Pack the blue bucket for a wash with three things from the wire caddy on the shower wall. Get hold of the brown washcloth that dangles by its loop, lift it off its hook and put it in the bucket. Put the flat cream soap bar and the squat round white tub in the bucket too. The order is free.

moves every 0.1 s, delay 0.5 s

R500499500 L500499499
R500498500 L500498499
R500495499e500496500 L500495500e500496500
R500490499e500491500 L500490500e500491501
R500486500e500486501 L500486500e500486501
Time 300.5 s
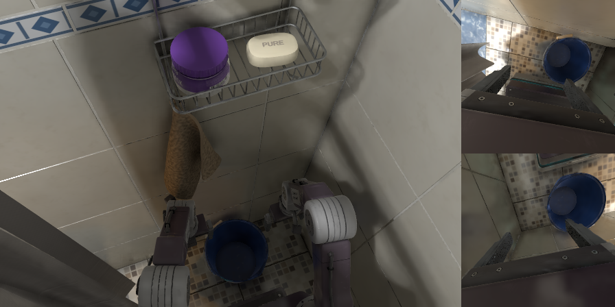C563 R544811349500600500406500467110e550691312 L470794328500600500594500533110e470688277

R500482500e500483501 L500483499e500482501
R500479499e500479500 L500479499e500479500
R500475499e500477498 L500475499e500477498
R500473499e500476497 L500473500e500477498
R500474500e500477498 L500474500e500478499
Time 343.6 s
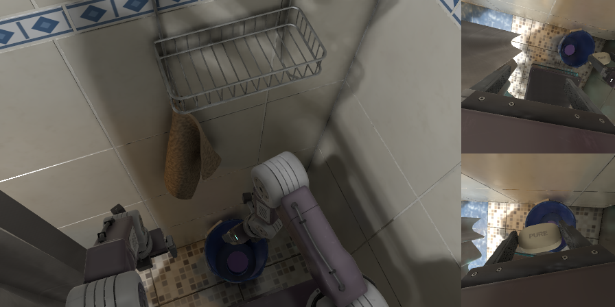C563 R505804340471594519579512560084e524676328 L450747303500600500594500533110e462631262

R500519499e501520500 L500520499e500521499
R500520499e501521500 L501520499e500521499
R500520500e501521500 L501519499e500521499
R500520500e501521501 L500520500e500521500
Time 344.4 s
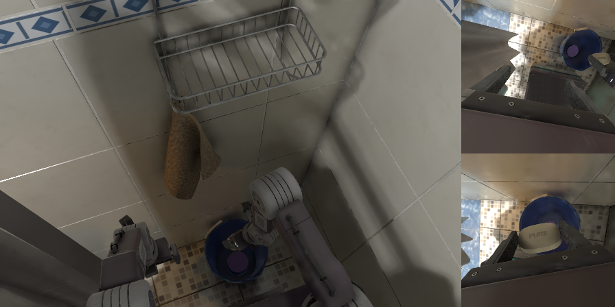C563 R505822339471594519579512560084e524695328 L450765303500600500594500533110e462650262

R501520500e501521501 L501520500e500521500
R500520500e501521500 L501520500e500521500
R500520499e501521500 L500520499e500521500
R500520499e501521500 L500520499e500521500
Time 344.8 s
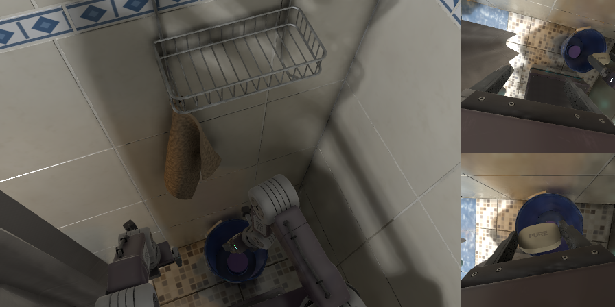C563 R505831339471594519579512560084e524704328 L450774303500600500594500533110e462659262

R500519500e501520500 L500520500e500521500
R500517500e501518500 L500518500e501520498
R500512500e502513499 L500513499e501518495
R500507499e502509499 L501507499e501512496
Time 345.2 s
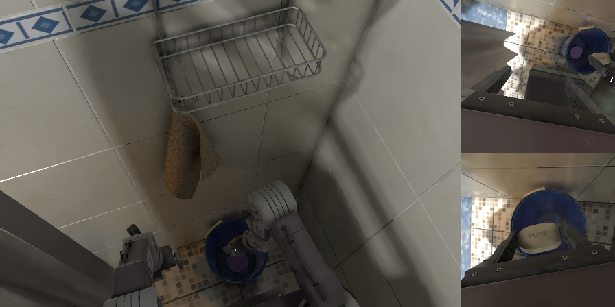C563 R505840340471594519579512560084e524713328 L450783303500600500594500533110e462668262

hold
hold
R500500500
L500501499
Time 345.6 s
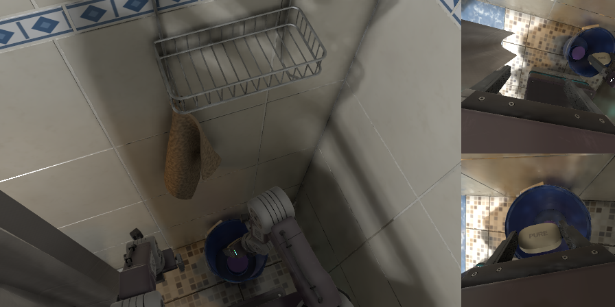C563 R505849340471594519579512560084e524721328 L450792303500600500594500533110e462677262

hold
R500501500
R500510500
R499520501499499501500
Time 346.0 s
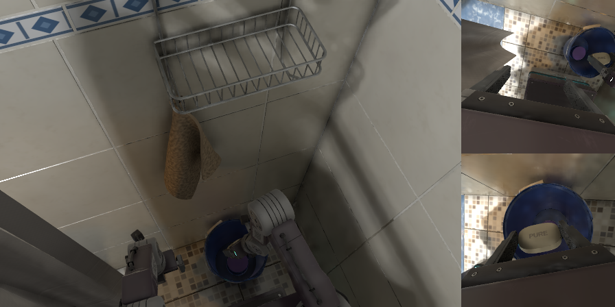C563 R505851339471594519579512560084e524723327 L450794303500600500594500533110e463679261

R499531502
R499539502
R499544501
R499545500
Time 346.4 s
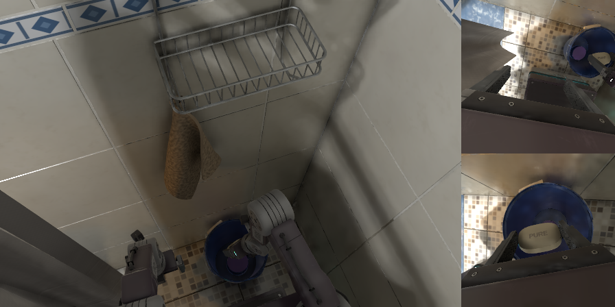C563 R505851339471594519579512560084e524724327 L450794303500600500594500533110e463679261

R500545500
R500543500
R501537500501500500500
R501529500
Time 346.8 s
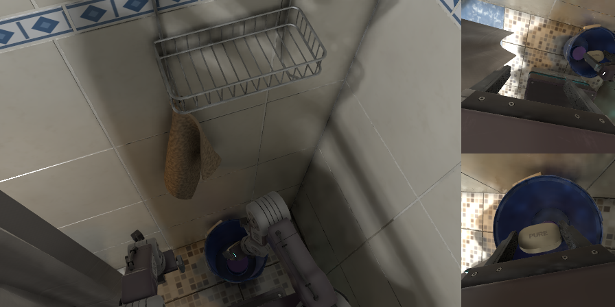C563 R504864340470594518578513561084e523737330 L450794303500600500594500533110e463679261

R500522500501499500500
R500518500501499500500
R500515500501499500500
R501512500501499500500
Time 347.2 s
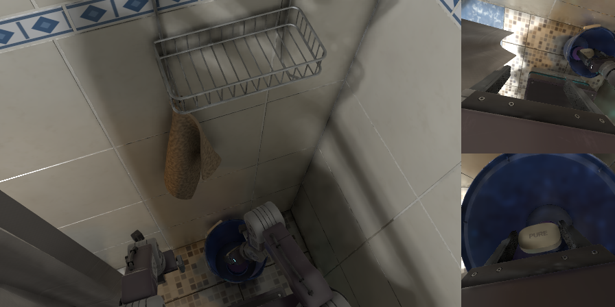C563 R504884340470594518578514561084e523757330 L450794303500600500594500533110e463679261

R501506499
hold
hold
hold
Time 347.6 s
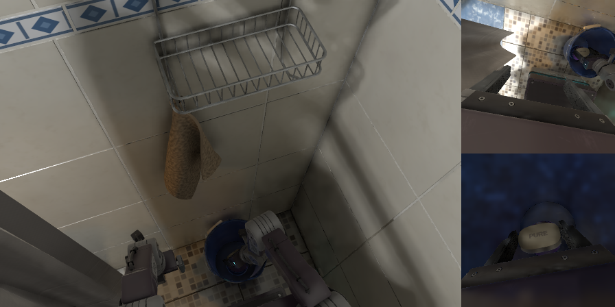C563 R504895340470594519578513562084e524768328 L450794303500600500594500533110e463679261

R500499500500500500500
hold
L500499500
hold
